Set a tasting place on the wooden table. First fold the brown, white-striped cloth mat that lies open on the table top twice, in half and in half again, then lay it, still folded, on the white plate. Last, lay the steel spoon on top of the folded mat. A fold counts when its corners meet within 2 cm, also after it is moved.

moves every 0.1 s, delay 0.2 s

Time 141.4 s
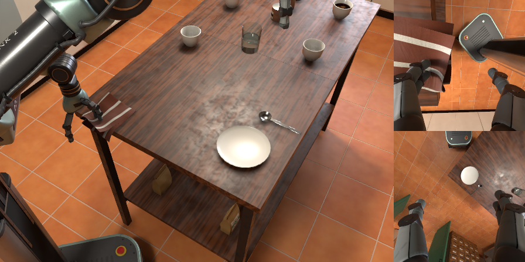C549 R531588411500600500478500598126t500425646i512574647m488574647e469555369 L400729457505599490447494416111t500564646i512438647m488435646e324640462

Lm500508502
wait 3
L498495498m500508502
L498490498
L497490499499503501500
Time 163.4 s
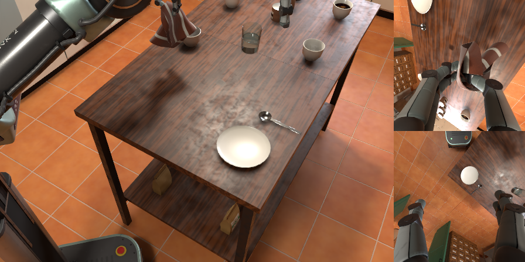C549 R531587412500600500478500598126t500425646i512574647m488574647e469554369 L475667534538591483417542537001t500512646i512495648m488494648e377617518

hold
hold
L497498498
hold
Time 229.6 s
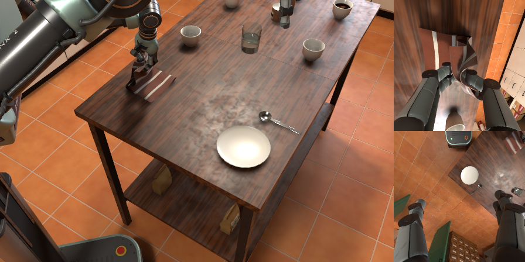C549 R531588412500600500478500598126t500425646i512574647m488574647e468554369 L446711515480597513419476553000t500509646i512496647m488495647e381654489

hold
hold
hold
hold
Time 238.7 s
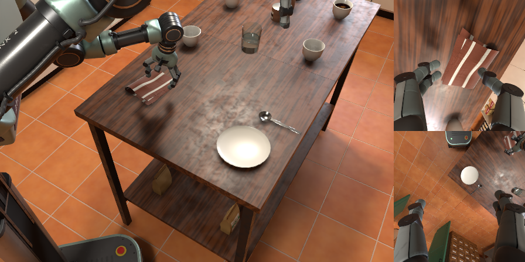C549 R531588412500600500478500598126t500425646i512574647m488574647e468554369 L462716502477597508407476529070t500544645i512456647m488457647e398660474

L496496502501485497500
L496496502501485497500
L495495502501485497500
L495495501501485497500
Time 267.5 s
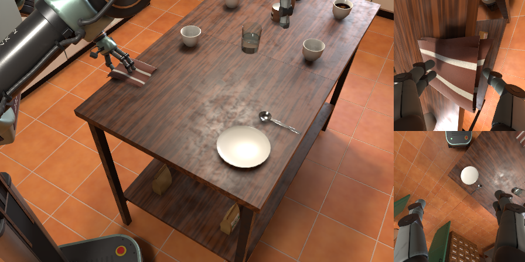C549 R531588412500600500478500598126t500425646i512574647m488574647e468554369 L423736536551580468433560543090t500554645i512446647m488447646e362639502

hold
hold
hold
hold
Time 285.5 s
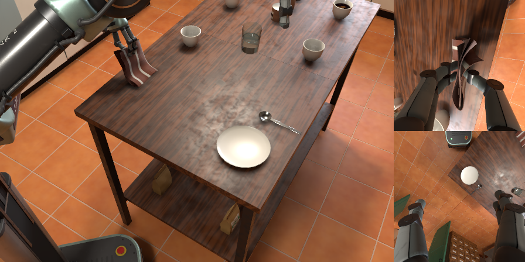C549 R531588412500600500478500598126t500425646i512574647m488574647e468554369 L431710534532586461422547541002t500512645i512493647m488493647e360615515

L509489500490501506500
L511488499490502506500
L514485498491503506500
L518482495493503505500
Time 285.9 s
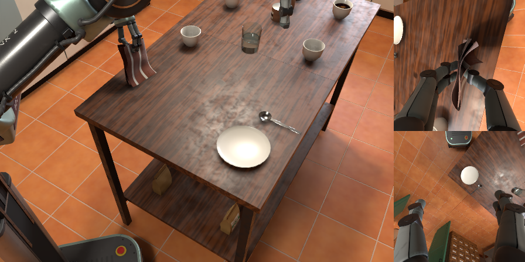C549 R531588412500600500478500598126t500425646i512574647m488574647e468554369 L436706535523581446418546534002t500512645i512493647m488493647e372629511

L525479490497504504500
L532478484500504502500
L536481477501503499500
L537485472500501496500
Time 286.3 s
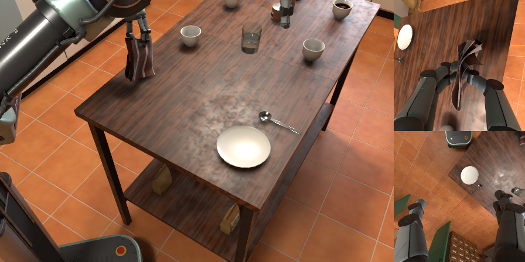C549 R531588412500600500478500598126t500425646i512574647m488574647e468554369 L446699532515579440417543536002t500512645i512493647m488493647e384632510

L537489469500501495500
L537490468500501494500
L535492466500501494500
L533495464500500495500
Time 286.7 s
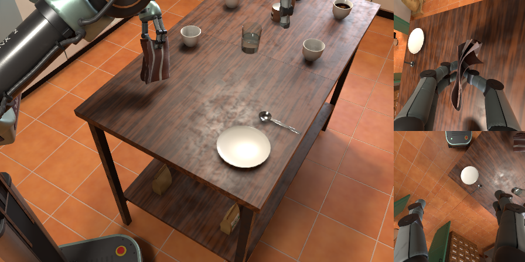C549 R531588412500600500478500598126t500425646i512574647m488574647e468554369 L460694521518578440420547538002t500512645i512493647m488493647e387635508

L533496461500500495500
L532497460500501495500
L531497459502501494500
L529498459505501494500
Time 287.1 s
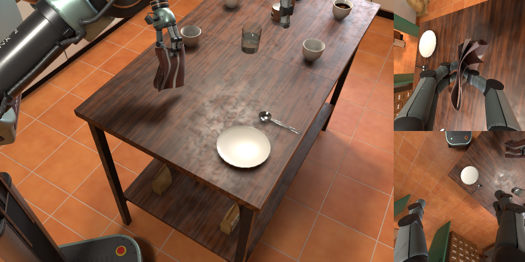C549 R531588412500600500478500598126t500425646i512574647m488574647e468554369 L475693507523577440424553539002t500512645i512493647m488493647e391641503

L529499458508501494500
L528499459509501494500
L529498459508501494500
L529498459507502494500
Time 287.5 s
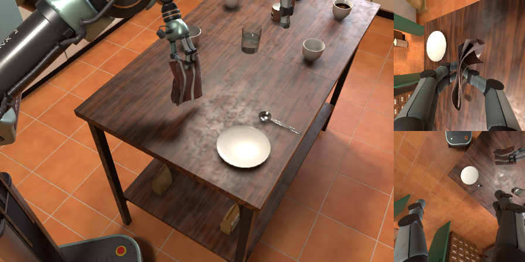C549 R531588412500600500478500598126t500425646i512574647m488574647e468554369 L488693490528579446429555544002t500512645i512493647m488493647e396649494

L530499458506502494500
L530499458505502494500
L528499460504502495500
L529499460504502495500
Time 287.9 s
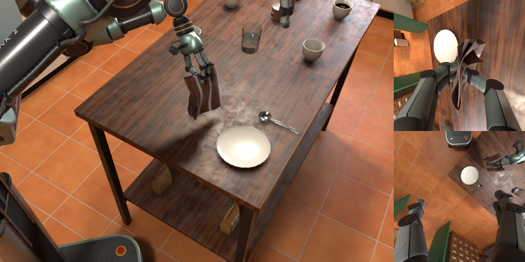C549 R531588412500600500478500598126t500425646i512574647m488574647e468554369 L501693473534582453435556551002t500512645i512493647m488493647e404656481

L529500459503502495500
L529499459502502496500
L528499460501502496500
L527499462501502496500
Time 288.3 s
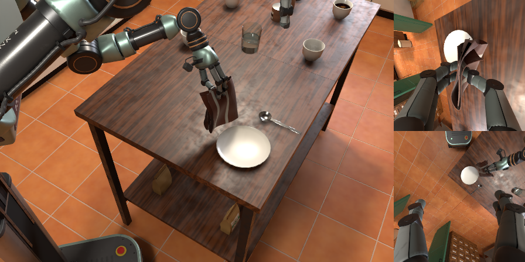C549 R531588412500600500478500598126t500425646i512574647m488574647e468554369 L515693455538581456441558556002t500512645i512493647m488493647e416659461

L522499469501502496500
L516498477
L507498488500501499500
L501499495
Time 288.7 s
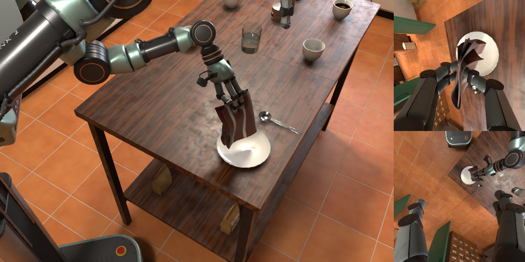C549 R532588411500600500478500598126t500425646i512574647m488574647e468554369 L524693443541580456446560558002t500512645i512493647m488493647e422658452

hold
hold
hold
hold
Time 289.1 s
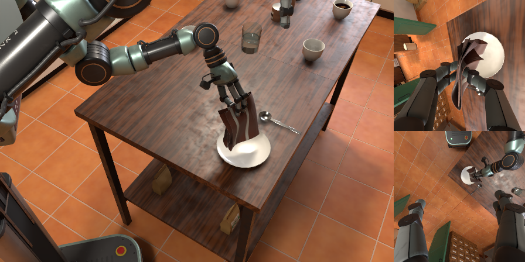C549 R531588412500600500478500598126t500425646i512574647m488574647e468554369 L525693441541580455446560559002t500512645i512493647m488493647e424657450

hold
hold
hold
hold
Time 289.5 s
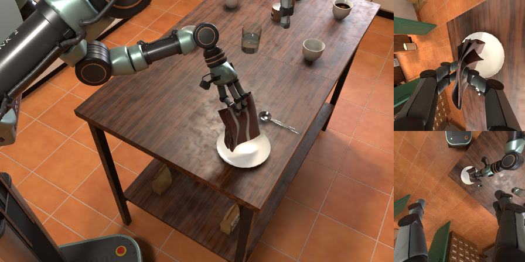C549 R531588411500600500478500598126t500425646i512574647m488574647e468554369 L525693441541580455446560559002t500512645i512493647m488493647e424657450

hold
hold
hold
hold
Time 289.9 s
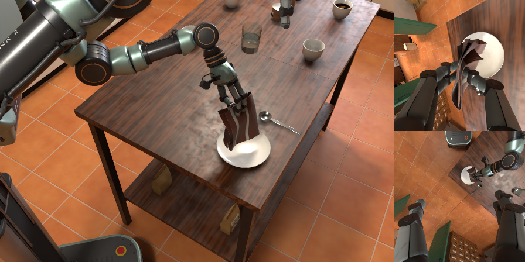C549 R531588412500600500478500598126t500425646i512574647m488574647e468554369 L525693441541580455446560559002t500512645i512493647m488493647e424657450

hold
hold
L507500491497500498500
L516501482494500497500
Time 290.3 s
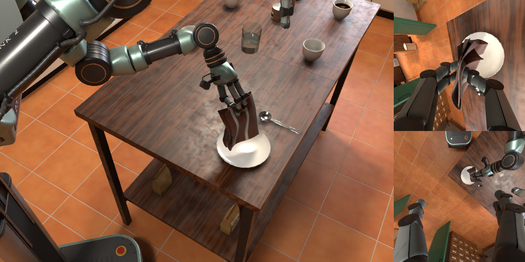C549 R531588411500600500478500598126t500425646i512574647m488574647e468554369 L525693441541580455446560559002t500512645i512493647m488493647e424657450

L523502475491500496500
L527502471490500495500
L528503469489500495500
L528503469489499495500
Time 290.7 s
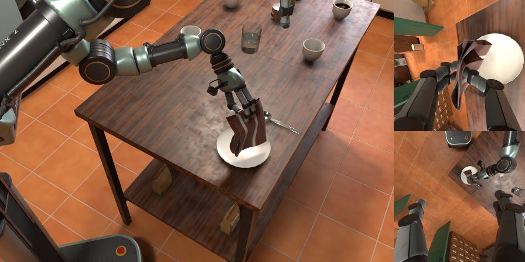C549 R531588412500600500478500598126t500425646i512574647m488574647e468554369 L534694432544572446449569551002t500512645i512493647m488493647e430653448

L525505473491499495500
L521508476493499496500
L510514488
L498517500500500499500
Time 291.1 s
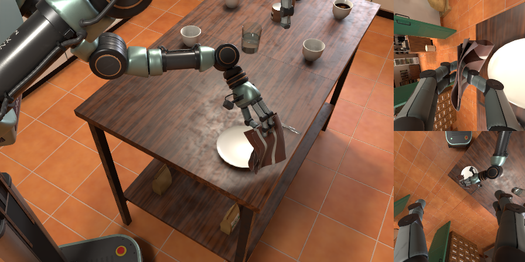C549 R532588411500600500478500598126t500425646i512574647m488574647e468554369 L546697420549561438453579541002t500512645i512493647m488493647e439645446

L489514510502500500500
L484510514503500500500
L482508516504500501500
L482508515504500501500
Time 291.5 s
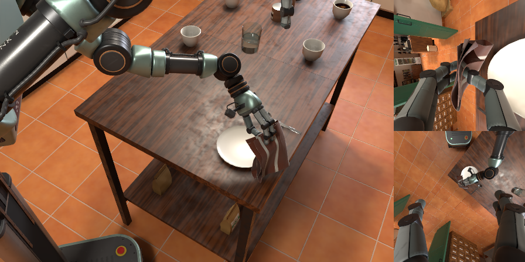C549 R532588411500600500478500598126t500425646i512574647m488574647e468554369 L544703422549562438454578541002t500512645i512493647m488493647e440645447

L484509515504500501500
L484511515504500501500
L485512515505500502500
L485513514505500502500
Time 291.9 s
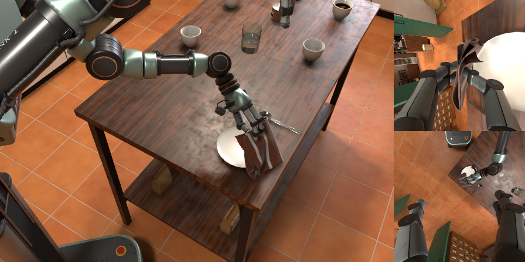C549 R531588412500600500478500598126t500425646i512574647m488574647e468554369 L538707429548566442453575546002t500512645i512493647m488493647e433650449

L485513515504500502500
L484514515504500502500
L485513513504500502500
L486514512504501502500
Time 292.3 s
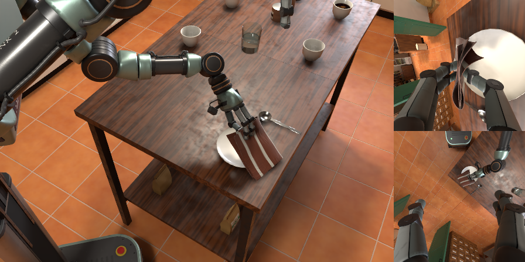C549 R531588411500600500478500598126t500425646i512574647m488574647e468554369 L532713435546570446450571550002t500512645i512493647m488493647e429654451

L488513511504501502500
L489511511504500502500
L489510509503500501500
L490510508503500501500
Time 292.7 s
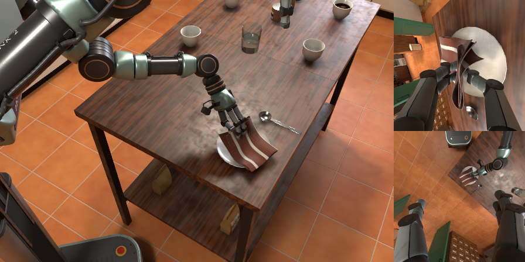C549 R531588412500600500478500598126t500425646i512574647m488574647e468554369 L527720441544575450449566555002t500512645i512493647m488493647e426655453

L491510508503500502500
L492508507503500502500
L494504504
L497501501501500500500
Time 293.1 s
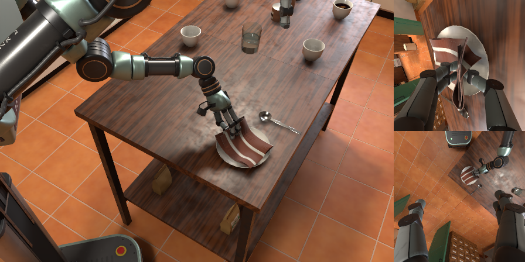C549 R531588412500600500478500598126t500425646i512574647m488574647e468554369 L523725445542578453447563557002t500512645i512493647m488493647e424656454

hold
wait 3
L500497498
L500496497t500489494i500508495m500508495
L501495497t500501498i500495498m500495498
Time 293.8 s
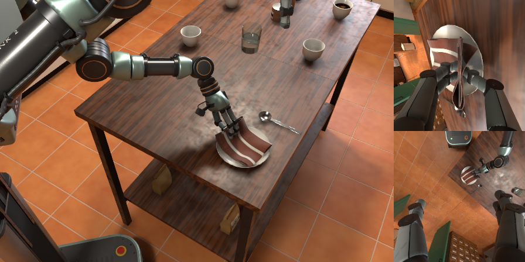C549 R531588412500600500478500598126t500425646i512574647m488574647e468554369 L522725446542578454447562558002t500512646i512493647m488493647e423657454

L500496497t500511500i500486499m500486499
L501496497t500513501i500484500m500484500
L501496497t500512501
L501496497t500505501i500494501m500494501
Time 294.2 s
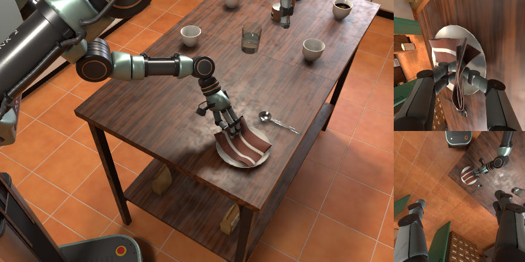C549 R531588412500600500478500598126t500425646i512574647m488574647e468554369 L523724445542578454447562558008t500514644i512489646m488489646e424656454

L499496498t500501500i500498500
L494495504
L487495512
L483494517
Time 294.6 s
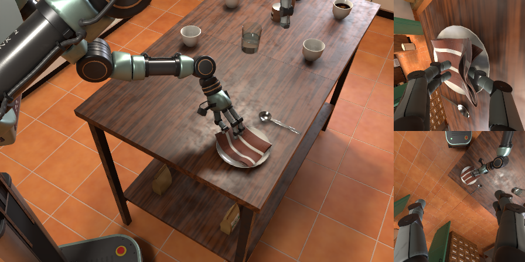C549 R531588412500600500478500598126t500425646i512574647m488574647e468554369 L524723444542578454447562558031t500525646i512477647m488477647e424656453

L482491517501500501500
L484482516503500502500
L487473512505500504500
L497467504506500506500
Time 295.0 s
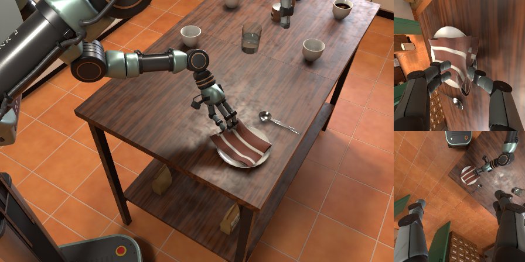C549 R531588412500600500478500598126t500425646i512574647m488574647e468554369 L517720451541579455446561559030t500524645i512477647m488477647e416660457

L506465496507500507500
L514474490506500506500
L515487489504500504500
L510495492
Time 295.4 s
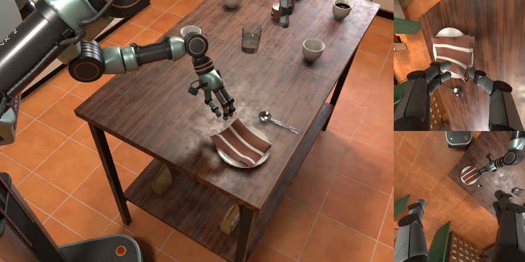C549 R531588412500600500478500598126t500425646i512574647m488574647e468554369 L516709453535585461443552563030t500524645i512477647m488477647e418659456

L503498496501500500500
L498499499
hold
hold
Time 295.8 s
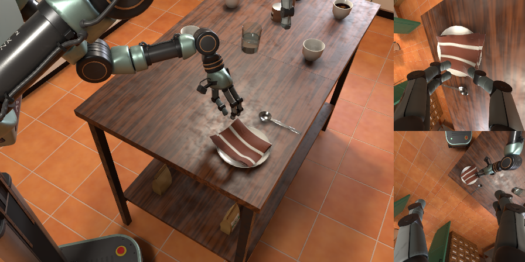C549 R532588411500600500478500598126t500425646i512574647m488574647e468554369 L521706450532588465441548565030t500524645i512477647m488477647e424657453

Lt500507502i500493502m500493502
Lt500520504i500477504m500476504
Lt500540503i500465503m500462503
Lt500543498i500457498m500460498
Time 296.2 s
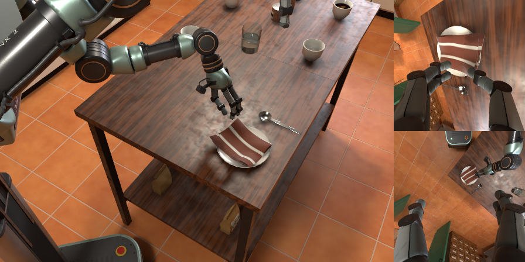C549 R531588412500600500478500598126t500425646i512574647m488574647e468554369 L520706450533588465441548565032t500525646i512476647m488476647e423657453

Lt500530497
Lt500515497i500481496m500482496
Lt500508498
hold
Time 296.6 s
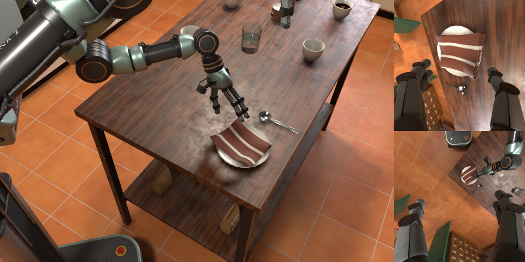C549 R531588412500600500478500598126t500425646i512574647m488574647e468554369 L521706450533588465441548565117t500568648i512433649m488435649e423657453

hold
R497501497e502504500 Lt500500499
R497503498e501507500 Lt500499500
R497506498e502509500 L499498500e503504501
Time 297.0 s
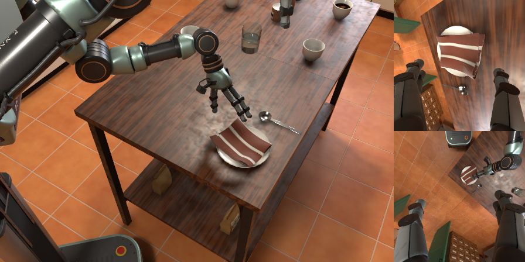C549 R531588412500600500478500598126t500425646i512574647m488574647e468554369 L520706450533588465441548565126t500576646i512426647m488426647e423657453

R496508498e501511500 Le504506501
R496510497e501513500 Le504509501
R497512497e501515500 L499498499e504511501
R497514497e502518500 Le504512501
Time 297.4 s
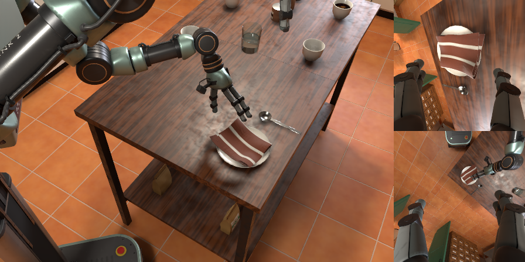C549 R531591412500600500478500598126t500425646i512574647m488574647e468558369 L520706450532588465441548565126t500575646i512426647m488426647e424660453

R497517497e502520500 Le505514501
R497518497e502522500 Le505516501
R497519497e501522500 Le506516501
R496520498e501522500 L499498499e506516502
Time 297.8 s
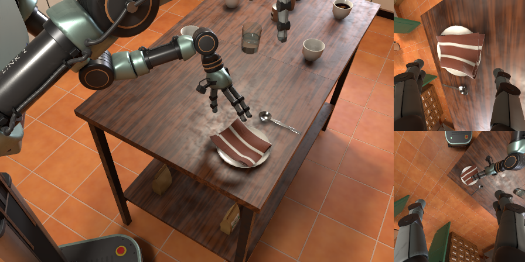C549 R531596412500600500478500598126t500425646i512574647m488574647e468563369 L520706450533588465441548565126t500575646i512426647m488426647e424664453

R496522498e500521500 Le507517502
R497522498e500521500 Le507517502
R497523497e499519499 Le507516502
R497523497e499519499 Le508516502
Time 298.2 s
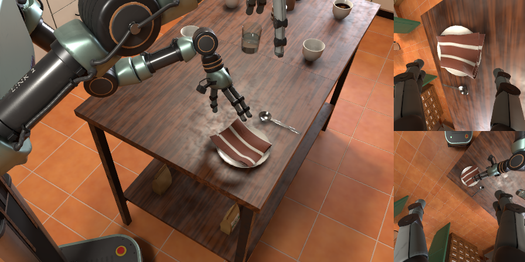C549 R531605412500600500478500598126t500425646i512574647m488574647e468570369 L521705450533588465441548565126t500575646i512426647m488426647e425672454

R497523497e500521500 Le508516502
R497522498e502524500 Le508515502
R497522498e502525500 Le508515502
R497521498e502526500 Le509515502
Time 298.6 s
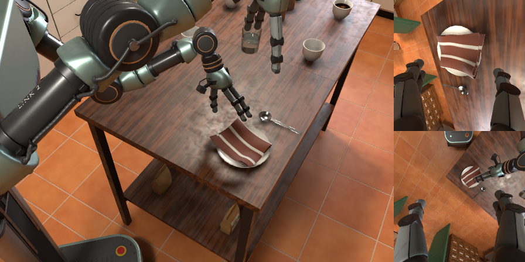C549 R531614411500600500478500598126t500425646i512574647m488574647e467577369 L521705450533588465441548565126t500575646i512426647m488426647e428679454

R497520498e503526500 Le509515502
R497518498e504528500 L499499499e509514502
R497517498e506532501 Le509514502
R497515497e506529501 Le508512502
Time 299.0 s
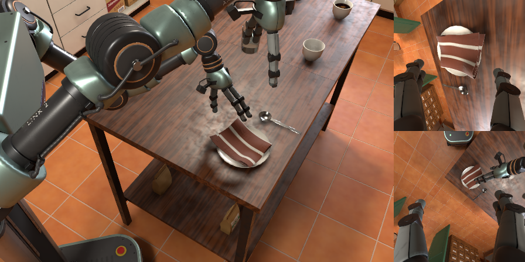C549 R531623411500600500478500598126t500425646i512574647m488574647e467587369 L520706450533588465441548565126t500575646i512426647m488426647e430687455

R497514497e504522500 Le507509502
R497511497e502515500 Le506506502
R497509498e501511500 L498500499e504505501
R497507498e501509500 Le504503501
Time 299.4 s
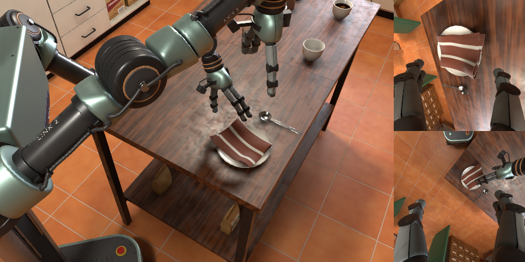C549 R531630411500600500478500598126t500425646i512574647m488574647e468597369 L521705450533588465441548565126t500575646i512426647m488426647e433692455

Re501507500
R497502498
hold
hold
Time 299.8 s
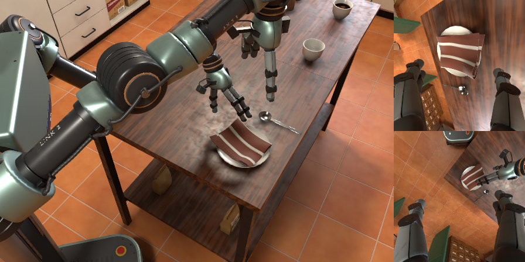C549 R531633411500600500478500598126t500425646i512574647m488574647e468600369 L520706450533588465441548565126t500575646i512426647m488426647e434694456

hold
L504500504503502500500t500492500i500508500m500509500
L509501509505503499500t500488500i500512500m500512500
L512501511507504498500t500489500
L512501511507504498500t500491499i500510499m500510499
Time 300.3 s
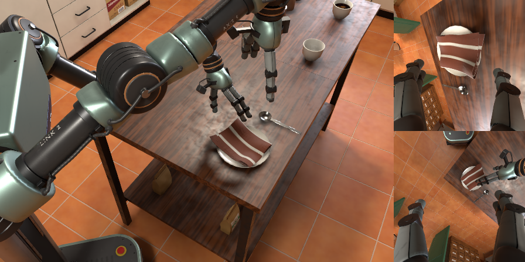C549 R531633412500600500478500598126t500425646i512574647m488574647e468599369 L521706451532588466441547566126t500574646i512428647m488428647e434693456

L512500511507504498500t500493499i500510499m500510499
L511501512508504499500t500494500i500511500m500511500
L511501512508504498500t500494500i500512500m500512500
L512501511508505498500t500493500i500513497m500512497
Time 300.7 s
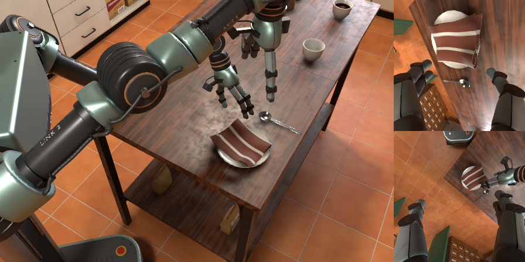C549 R531633412500600500478500598126t500425646i512574647m488574647e468599369 L527707456532590472447542574100t500560646i512443647m488443647e438690457

L512501511507504498500t500492500i500512494m500512494
L512501511507504498500t500492500i500506497m500506497
L512502511507504498500t500492499i500504495m500505495
L511502511508504499500t500492495
